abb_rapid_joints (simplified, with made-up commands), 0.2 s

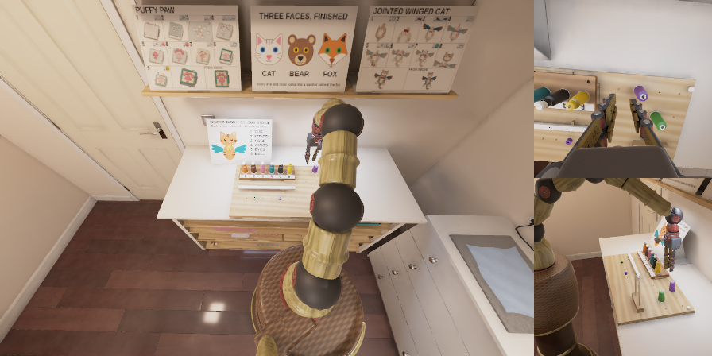R joints 41 35 26 67 0 53 -17, 561 -460 1017, 0 1 -100, -41 -91 -1, 28. Torso joints 328. Base. Camera 44 148 1812, 52 -30 -80, -50 -87 0
MoveAbsJ [41.1,35.1,25.6,66.6,0.4,53.0,-17.4], v10, fine, tool0;
g_MoveTo 27.6;
Set_torso [328.0];
Set_base [0.0,0.0,0.0];

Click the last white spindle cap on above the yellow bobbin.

MoveAbsJ [45.0,38.6,24.5,63.3,0.2,53.7,-23.2], v300, fine, tool0;
Set_base [0.1,-0.1,0.0];
